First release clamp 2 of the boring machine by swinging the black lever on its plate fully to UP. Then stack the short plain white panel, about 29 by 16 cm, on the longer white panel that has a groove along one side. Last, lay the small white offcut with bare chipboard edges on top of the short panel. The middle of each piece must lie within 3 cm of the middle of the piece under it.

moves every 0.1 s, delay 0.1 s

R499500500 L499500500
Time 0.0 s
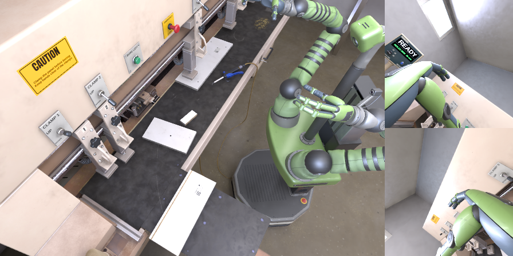C556 R565642487445487418420480557118t515472641i523610644m506610644e691704551 L582642375417495556549542576118t515527641i523390644m506390644e720707358

Ri499500500m500498500
Ri497500500m499475497
Ri495500500m498441479
Ri493500500m500431451
Rm502451448
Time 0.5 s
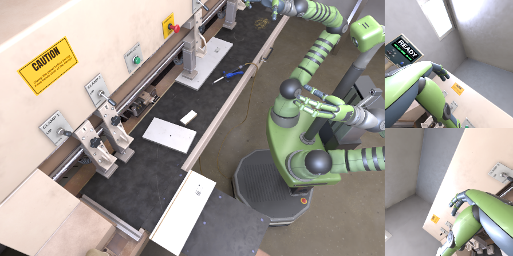C556 R565642488445487418420480557094t515472641i518610644m504553623e691704551 L582642375417495556549542576118t515527641i523390644m506390644e720707358

Rm502480460
hold
Rm500499492
Rt500501500i500499500 Lm500501500
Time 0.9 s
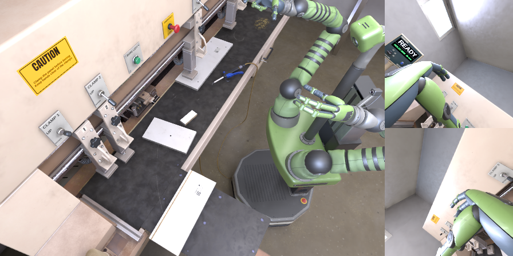C556 R565642488445487418420480557084t515472641i515610644m506534583e691704551 L582642375417495556549542576118t515527641i523390644m506390644e720707358

R495502498t500502501m500500498 L495500499t500495502i500506500m500506500
R490506497501500499500t500510504i500488502m500500497 L491500498501501499500t500489502i500512500m500512500
R478514495503499498500t500502501i500497500m500500499 L480501496501503499500t500489502i500512500m500512500
R466524493504499497500 L468502493502505499500t500491503i500512500m500512500
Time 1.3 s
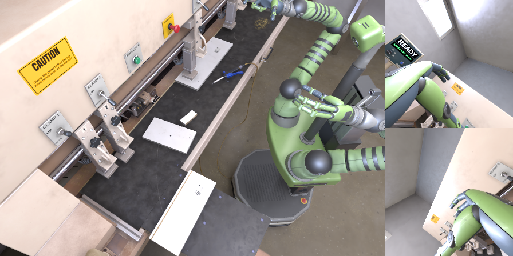C556 R563644487445488418420480557074t515479643i515603645m506534580e690703551 L580642375418495557550542576102t515518643i523400644m506400644e719706357

R455533491506498496500m500500501 L455504492503506499500t500491501i500511500m500511500
R448541489506498495500 L445506491503507498500t500491503i500502500m500501500
R447544488507498495500 L441508492503507498500t500485501i499507500m500502500
R448548487507498494500 L439509494503507498500t500506497i500502500m500502500
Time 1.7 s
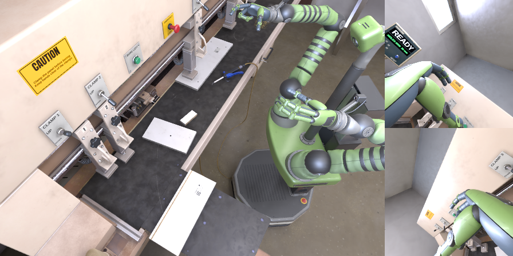C556 R547656484446497416418481553079t515476642i515606644m506534581e681696549 L564643372423495563557539573086t515508647i523408644m506407644e707697351

R450549487508498494500 L439511497503506499500t500505499
R452551488508498494500 L439512499503505498500t500501497m500503500
R453552489508498494500 L439514501503504498500e450470501
R454553489507499493500 L439515502503504498500e448472502
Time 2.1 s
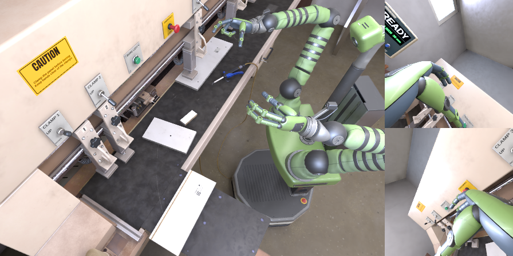C556 R531674479449508415415482549079t515476642i515606644m506534581e669688546 L544648372427494568562535570084t515511644i523411644m506411644e691686348

R456554489507499493500 L440515503503504499500e447475504
R458555490508499493500e460478477 L441516504503504499500t500496502i500504500m500502500e445478502
R459556491508499493500 L442517504504504499500t500485504i499511499m500506499e445482501
R460557493508499493500 L442518505504503498500t500497501i500502500m500501500
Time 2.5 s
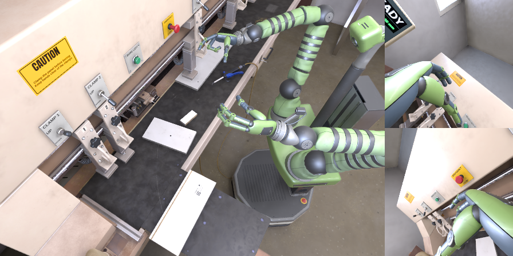C556 R516693476451520415413484547079t515476642i515606644m506534581e656680539 L523653374430493571566532568074t515504645i523415644m506413644e672679349

R462558494507499493500 L442519505505502498500t500493501i500503500m500502500
R464560495507499493500 L443519507505502499500t500508497i501493500m500496500
R466560496507499493500 L444520507506502499500m500497500
R468562497508499493500 L445521508506501499500i500495500
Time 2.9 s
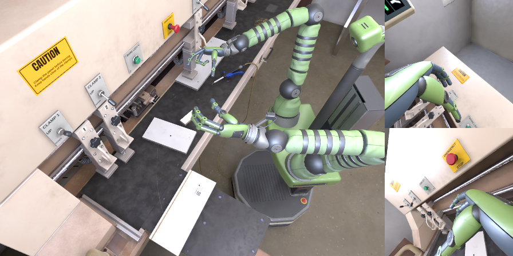C556 R503714474454531417411488544079t515476642i515606644m506534581e640676534 L504659376432490573569526568077t515504644i523413643m506412643e653675348

R470562498508500494500 L445522510507500499500
R472563498508500494500 L446523512507499499500
R474563497508500494500 L448524515507499499500
R475564497509499493500 L449524517506498499500
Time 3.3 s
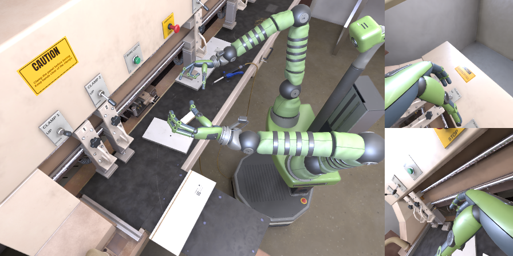C556 R493736473458542420410491543079t515476642i515606644m506534581e622676530 L485667379432486572569520569080t515506644i523411644m506411644e633676346

R477565496509499494500 L451524520506497498500
R478565497509500494500 L452525523505496497500
R480566496509500494500 L453525525505496497500
R481565496510501493500 L454526527504495497500
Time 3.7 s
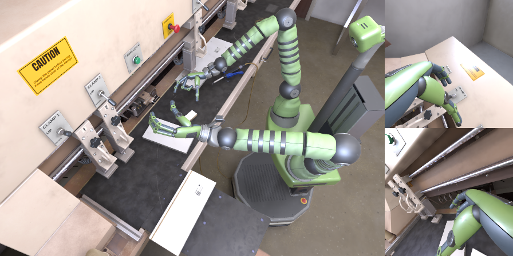C556 R485759472462553424409493541079t515476642i515606644m506534581e605679526 L467676386429483569567513573080t515506644i523411644m506411644e616679348

R482566495510500493500 L455526529505495497500
R482566495510501493500 L456526530505494496500
R483567495509501493500 L458525529505494496500
R484565495510501493500e452521468 L460524529504494496500
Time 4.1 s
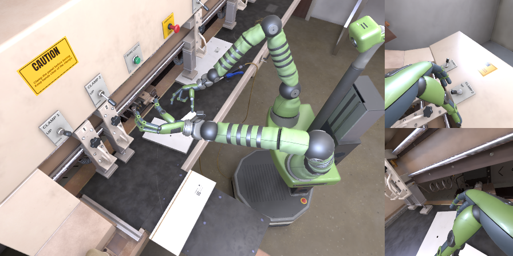C556 R479782471466564431409496541079t515476642i515606644m506534581e588685519 L451685396424483563563506577080t515506644i523411644m506411644e599684355

R487560496509501494500e457521468 L466522525504495497500
R489551497508501495500e464520470 L472519522504496498500
R493540498507501497500 L481514516503497498500
R496527499505500498500 L488509511
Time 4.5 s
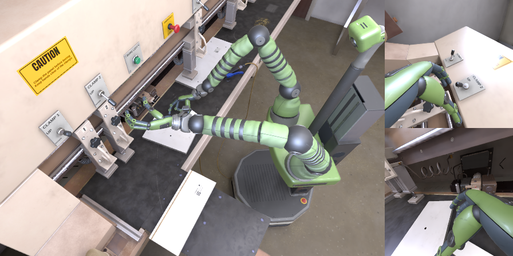C556 R475802470470572438409498541079t515476642i515606644m506534581e576692509 L440692404421483559559501580080t515506644i523411644m506411644e588689363

R499515499503500499500 L494505506501498499500
hold
hold
hold
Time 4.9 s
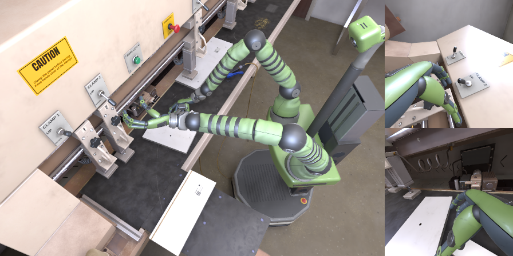C556 R474806470471574439409498541079t515476642i515606644m506534581e573693507 L438693405420483557558500581080t515506644i523411644m506411644e586690365

hold
hold
L502498500
L503497500
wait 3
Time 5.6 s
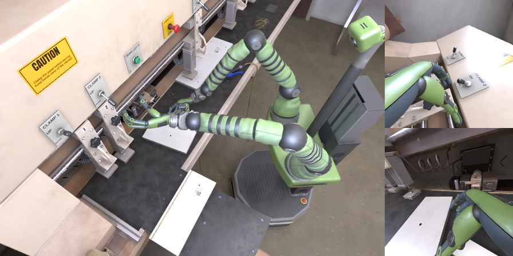C556 R474806470471574439409498541079t515476642i515606644m506534581e573693507 L439693405420483557558500581080t515506644i523411644m506411644e587690365

L500499500
L496498503
L489498507
L481497512
L475496515
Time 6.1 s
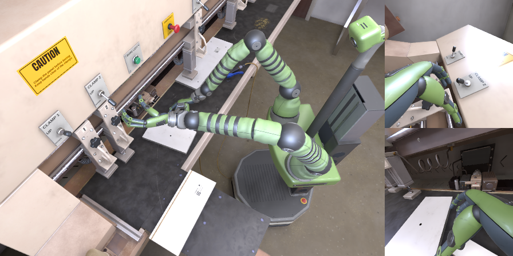C556 R474806470471574439409498541079t515476642i515606644m506534581e573693507 L435693407420483557558500581080t515506644i523411644m506411644e584692367

L477490514
L482484512
L493477506
L501474501
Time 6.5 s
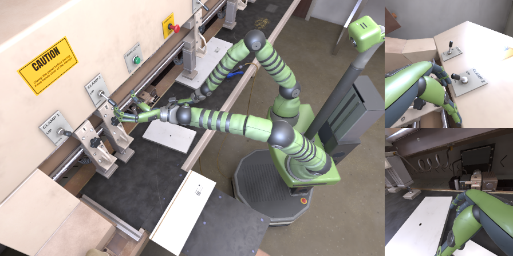C556 R474806470471574439409498541079t515476642i515606644m506534581e573693507 L428689411420483557558500581080t515506644i522411644m506411644e578696373

L506471497
L507466497i503500500
R502498500 L506464498i503499500
L503471501i504501501
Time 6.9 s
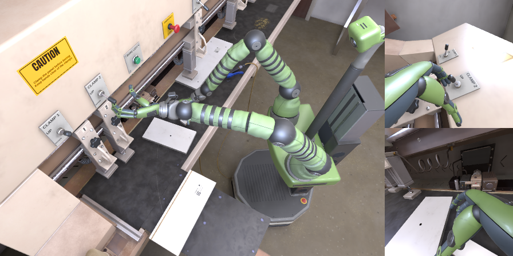C556 R474806470471574439409498541079t515476642i515606644m506534581e573693507 L430680410419483557558498582080t515506644i521411643m506411644e581693375

L502476500
L502482500i504501501
L502491500
Li503498500
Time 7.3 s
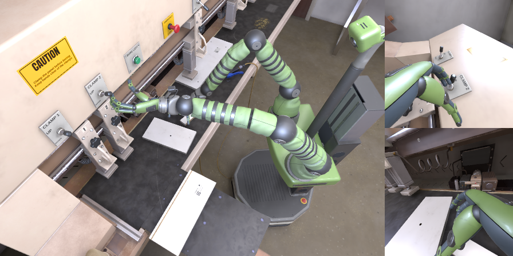C556 R474806470471574439409498541079t515476642i515606644m506534581e573693507 L430675410419483557558498582079t515506644i522414644m506411644e581693376

Li503497500
Li504496500
Li504495500
L501495498t500502499i505493500m500498500
L506496495t500507501i505486500m500493500
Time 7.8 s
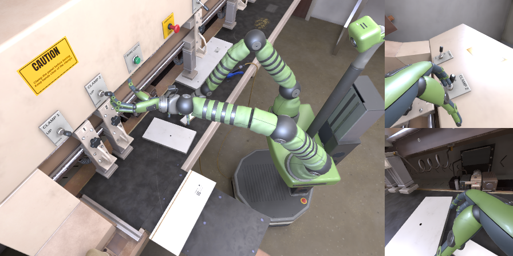C556 R474806470471574439409498541079t515476642i515606644m506534581e573693507 L430674411419483557558498582079t515507644i522414644m506411644e581693377

L512498491t500513500i506478499m500487500
L524500482t500515499i506471498m500484500
L535505475t500514497i505470497m500489500
L544511472t500508498i504476496
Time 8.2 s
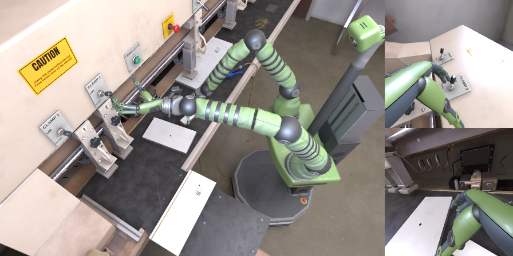C556 R474806470471574439409498541079t515476642i515606644m506534581e573693507 L436674406419483557558499582116t515521643i527386642m506395644e587689371

L549521477498500498500i497502501
L549529485497500496500i496512502
L545538492496500493500i496513503
L537548504496500490500
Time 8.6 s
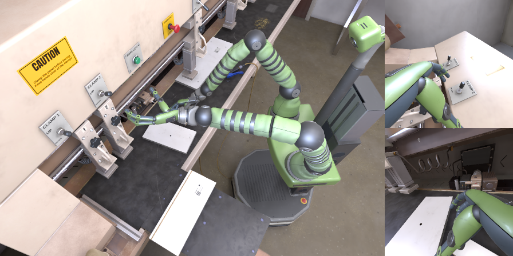C556 R474806470471574439409498541079t515476642i515606644m506534581e573693507 L452684400419487557557499582117t515525642i524391643m506394644e601682361

L528554513495499488500
L521558521494499487500
L516559525494499487500
L514560527494499487500
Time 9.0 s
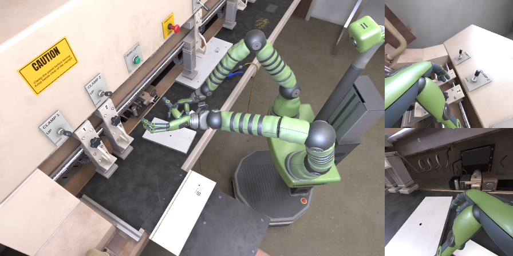C556 R474806470471574439409498541079t515476642i515606644m506534581e573693507 L460703406417502556556496583116t515525642i523393644m506394644e605680361

L514559528494499487500
L514560528494499486500
L513559528494499486500
L512560528494499486500e486504523
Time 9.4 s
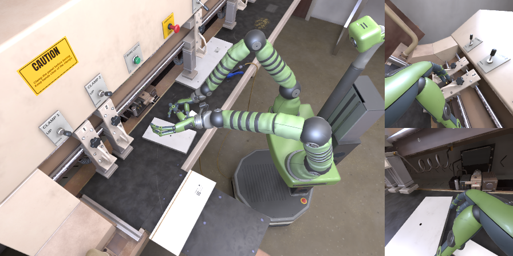C556 R474806470471574439409498541079t515476642i515606644m506534581e573693507 L464725415418518554554493584116t515525642i523393644m506394644e602680366

L510560527493499487500
L508560526494499487500
L506560525494499487500
L502561524494499487500
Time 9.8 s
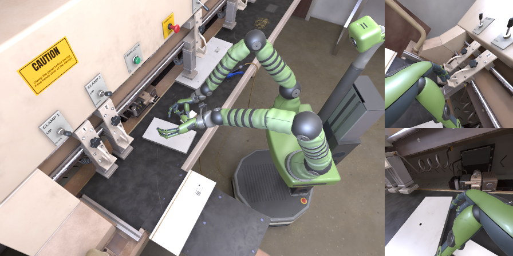C556 R474806470471574439409498541079t515476642i515606644m506534581e573693507 L467746424421534552552491585116t515525642i523393644m506394644e596683374

L499560523494499487500
L495560521494499487500
L493559520494499487500
L490559519494499488500
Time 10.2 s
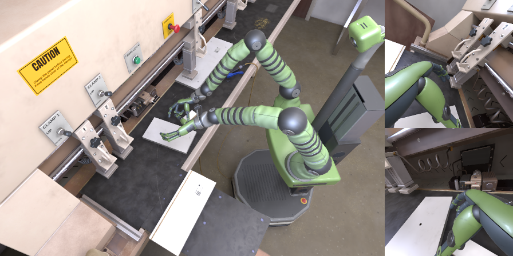C556 R474806470471574439409498541079t515476642i515606644m506534581e573693507 L466768431427549548549489586116t515525642i523393644m506394644e587688383

L488557518495499488500
L485556516495498489500
L483554515495499489500
L483548512495499491500
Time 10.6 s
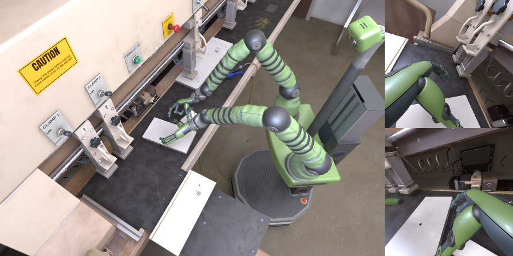C556 R474806470471574439409498541079t515476642i515606644m506534581e573693507 L461788437434562543546488588116t515525642i523393644m506394644e576698393

L485541510497499492500
L489529506498499494500
L493519504
L497509502499500498500
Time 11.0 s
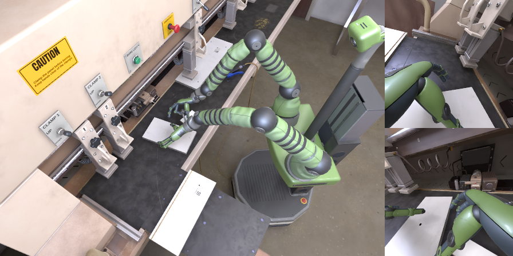C556 R474806470471574439409498541079t515476642i515606644m506534581e573693507 L457801440439568540545488589116t515525642i523393644m506394644e569707397

hold
hold
hold
R501503499 L501502500
R501507499 L501507500
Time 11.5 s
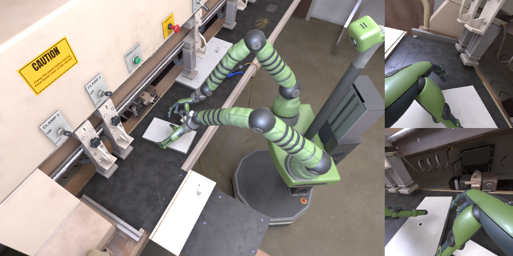C556 R474806470471574439409498541079t515476642i515606644m506534581e573693507 L456802440440569540545488589116t515525642i523393644m506394644e568708397

R501515498 L501515500
R501520498 L502521501
R501522496 L503523503
R500519495 L504520505
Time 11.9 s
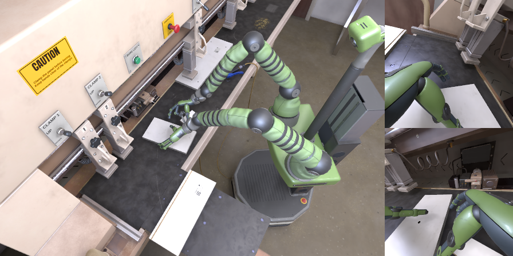C556 R474811470471574439409498541079t515476642i515606644m506534581e569697506 L456807440440569540545488589116t515525642i523393644m506394644e567711399

R499512491 L505513508
R497506489 L506507510
R496501486 L506502512
R496498486 L506501512
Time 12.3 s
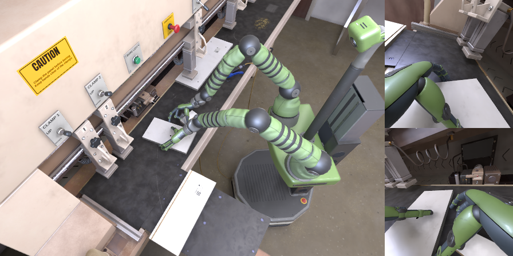C556 R474816467471574439409498541080t515475642i515606644m506534581e567699503 L458812443440569540545488589116t515525642i523393644m506393644e566713402

R496498487 L506502512
R496498487500499500500 L506502512i499503500
R497498488t504501501 Li498506501m500510501
Ri504500501 L505502508m499516502
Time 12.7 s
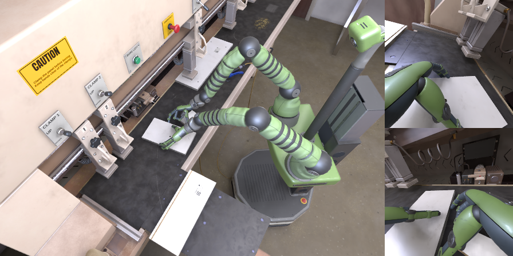C556 R472815465471575440409499542081t512474641i512607643m506534581e566699501 L458812445439569539544489589118t515525642i525389643m507381642e566714404

Rt505503502i505500501 Li497507501m499519502
Rt506503502i506500501 Li497508501m499522502
Li497509501m499524502
Rt507504502i506500501 Li497510502m499526502
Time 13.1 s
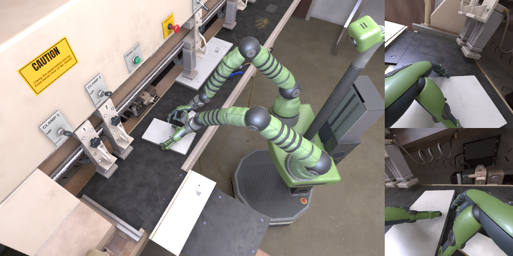C556 R472815465472575440409499542081t512474641i512607643m506534581e567699501 L458812445438569538544490589118t515525642i524390643m506382642e566714404

R500495491t508504502i507499501 L506498508m499528502
R502491489 L509494507i496510502m500529501
R510488484t508505502i507499501 L517491503m500530500
R518485479t509505502i508499501 L525489499i497509501m500531499
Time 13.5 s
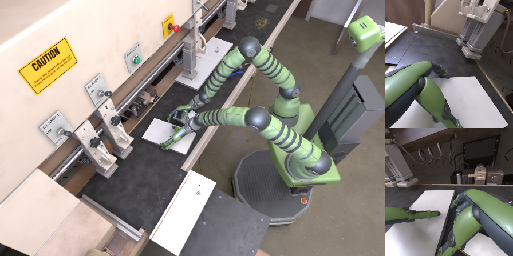C556 R474814465472575440409499542081t512474641i513607644m506534581e568698501 L459811444439569538544489589118t515525642i523393644m505385643e567712403

R525487473t510505502e514486480 L533490493m501532499
R527488467t510506503i508499501 L536491488502501499500i498508501m501532499
R522488457499496501500t511506503i508499501 L533491479502499499500m501533499
R515486449499494502500i508499501 L527488471502497499500m501534498
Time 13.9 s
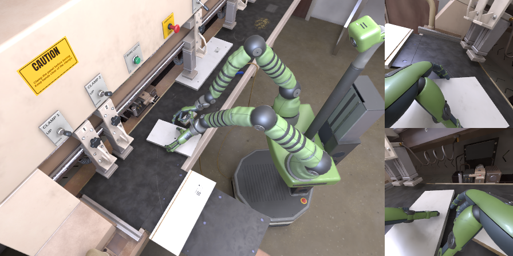C556 R483812458472575440409499541081t513474641i514607644m506534581e573693495 L468808436438569538543489590118t515525642i523394644m505387643e572704398

R507483443499492502500t511507503 L520486464501495499500m501535498
R503481439499492502500t511507503 L516484461501494499500m501536498
R500481437499491501500t511507503i508498501 L514484459501494499500
R500482436499491501500 L514485458502494499500m501537497
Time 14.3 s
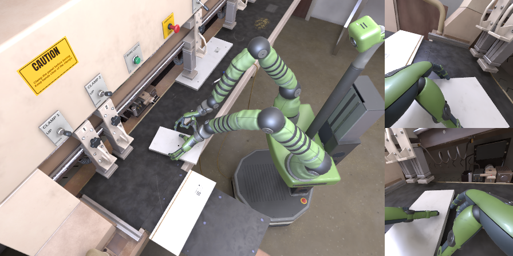C556 R485807442477575439406499534081t514474641i514607644m506534581e576691489 L472804419435569533536490593118t515525642i523395644m506388643e576698389

R500484436499491501500t511508503i509498501 L514487458502494499500i498505501m501538497
R501485435498491502500 L513489458502494499500
R501488434498491502500t512508503 L513491458501494499500m500539497
R501490434498491502500t512509503 L512493459501494499500i498504501
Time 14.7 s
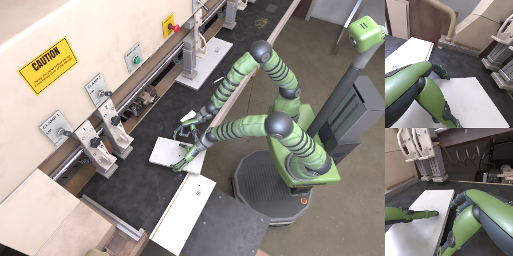C556 R486804425483575437403499526081t514474642i515607643m506534581e577691483 L475800401433569527528489595117t515525642i523396644m506389643e581693380

R501492433499491502500e497510467 L512496458501494499500i498503501
R501493433498491502500e496512467 L512497458502494499500m500539496
R502494433498491502500i508497501e496513467 L512498458502494499500i498502501
R502494433498492501500e494515470 L512497459502494499500
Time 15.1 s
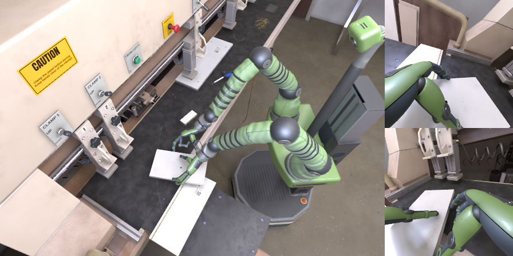C556 R486803407488575435401499517081t515474641i515607643m506534581e576694474 L478799382431569521519489598117t515525642i523396645m506389643e584691373

R503494433498492501500t511510504e494516471 L511498459502494500500i498501500
R503494433498492501500i508497502 L510497459502494500500
R503494432498491502500t511511504 L510498459502493500500
R503494432498491502500 L510497459502493499500i498500500
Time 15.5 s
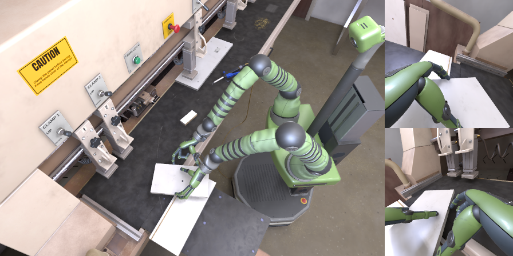C556 R487802389494576435400500508081t515475642i516607644m506534581e574699466 L480799363429569515511489599117t515525642i523395645m506389643e587690366

R504494432498491502500 L510498459502493499500
R504494432498491501500 L509498459502494499500
R505495434498492501500t511511504 L509499461501494500500i499499499
R504497437498492501500i507496501 L508501464501494500500
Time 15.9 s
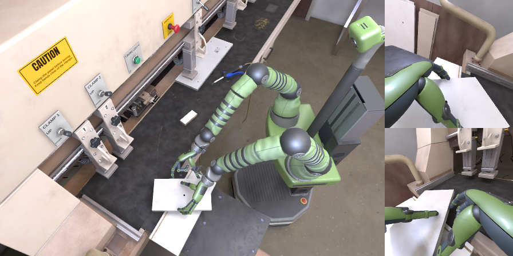C556 R487802370500576435400500499080t515475642i516607644m506534581e571705459 L483799344428569509502489599118t515525642i523395644m506388643e589689359

R505503446497494501500 L506506473502496500500
R505509457497495501500 L504513484502497499500i499499500
R505511470 L502515497i499499500
R504509480 L501513507i499498500
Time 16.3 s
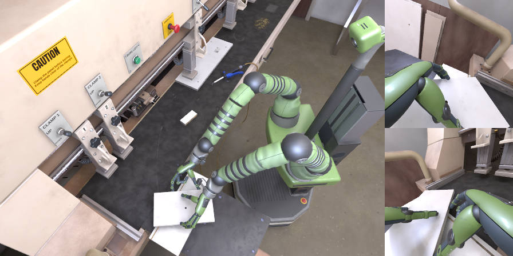C556 R488806358504575435400500493080t515476642i516607644m506534581e568712453 L485802332428569505496489599118t515525642i523394644m507388643e588691356

R504503485 L500507512
R505499488498499501500
R505496488i506496501 Li499498500
hold
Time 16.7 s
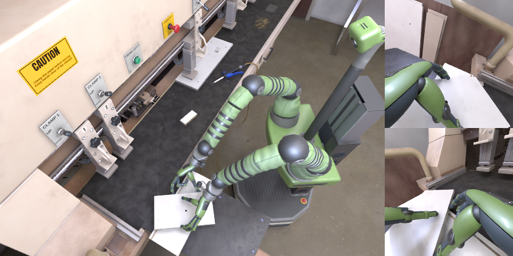C556 R488808357504575435400499493079t515476642i516607644m506534581e568714452 L485804331428569504496489599118t515525642i523393644m507389643e587692356

Lm499539497
Rt510510503
R504497489 L499501515
R504500489 L499504515
R504503488t510509503 L499507515
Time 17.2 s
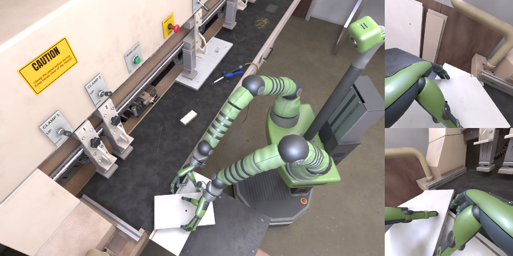C556 R488808357504575435400499493078t515476642i516606644m506534581e567714452 L485805331428569504496490599118t515525642i523393644m506389643e586692356

R505505488 L499508515
R505504488 L499507515
R505502489 L500505515
R504499492t510508503 L500503512i499500500
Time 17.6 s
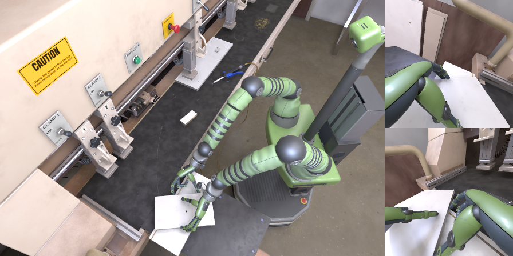C556 R488811357504575434400500493079t516476642i515606644m506534581e567715451 L485807331428569504496490599118t515525642i523393644m506388643e585694356

R504497495 L501503508
R503497500i506498502 L501502502
R502497505 L501502497
R501495509t507507502 L502499493m498533496
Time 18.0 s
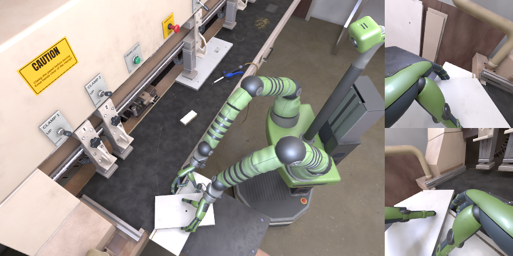C556 R488811359504575434400499493077t519478643i517606645m506534581e566715453 L486808329428569504496490599113t515525642i522393644m507401644e585694355

R501492512t505506502 L502496490i501501500m498526496
R501484513t503503501i503500500 L503486488m498518497
R500474514t502501500 L503475486m499509498
R499464514t499498499i501501499 L503464486m500503501
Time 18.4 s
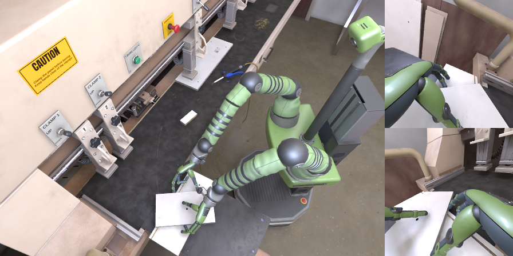C556 R488807363504574433400499492072t522482645i521605645m506534581e566712458 L486805325428569506497488599101t515525642i523394644m505423641e588692352

R499460513t495495498i496502499 L502460488m500484503
R500465509t494494498i495502499 L502465492m501475503
R501474506t495495498 L501474496m501475501
R501486503 L502486498m501484499
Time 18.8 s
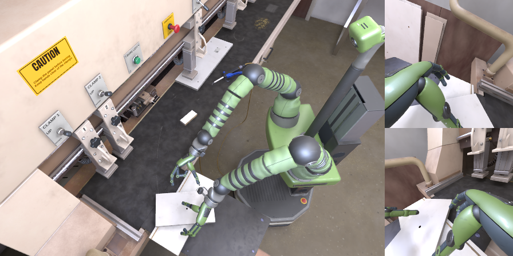C556 R487796366504574433400499492078t517476642i516606644m506534581e568705463 L487793321428569506497488599113t515525642i523394644m506400644e595688352

L501493499
R501497501i499500500
L501498501500500501500
hold
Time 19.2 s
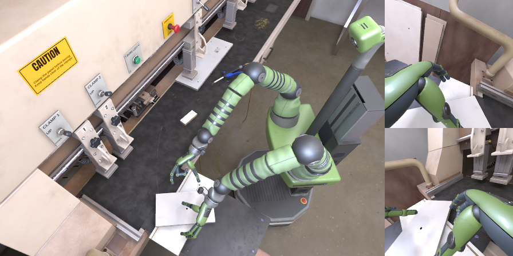C556 R487794366504574433400499492080t516475642i515607644m506534581e569705464 L487792321428569506497488599116t515525642i523394644m506393643e596687352

hold
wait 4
R501499502 L500499502
hold
hold
